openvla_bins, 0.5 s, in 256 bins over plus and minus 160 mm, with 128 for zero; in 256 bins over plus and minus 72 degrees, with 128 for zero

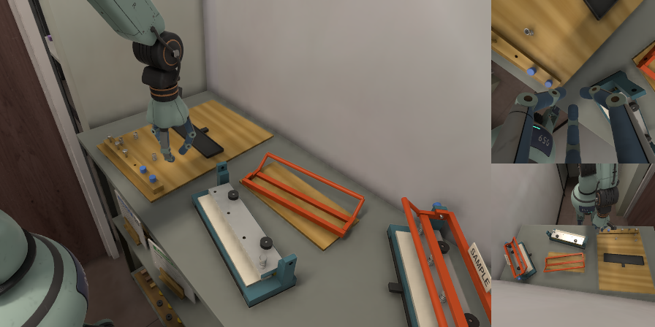R -177 -30 808, -2 78 62, 82 37 -44, 26, tips 0 -21 146, 18 10 147, -18 11 147. Base. Camera 614, 3 -78 -63

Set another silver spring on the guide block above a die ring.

78 117 200 128 129 129 46 128 128 128 128 128 128 128 128 128 128 128 128
